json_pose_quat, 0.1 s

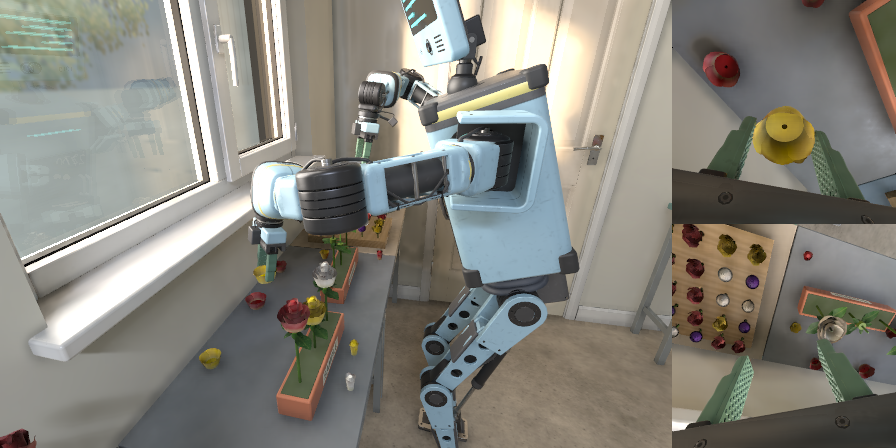R 363 -169 349, 14 8 -99, -49 87 0, 63. L 506 302 169, 14 12 -98, -70 71 -1, 53. Base. Camera 135 946 590, 26 -89 -39, -96 -27 -3
{"right": {"position": [0.363, -0.169, 0.349], "rotation": [0.079, -0.255, 0.964, 0.022], "gripper": 0.063}, "left": {"position": [0.506, 0.302, 0.169], "rotation": [0.087, -0.377, 0.922, 0.032], "gripper": 0.053}, "base": [0.000, 0.000, 0.000]}

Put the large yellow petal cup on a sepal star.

{"right": {"rotation": [0.079, -0.255, 0.963, 0.022]}, "left": {"position": [0.495, 0.252, 0.188], "rotation": [0.082, -0.371, 0.924, 0.032], "gripper": 0.052}}
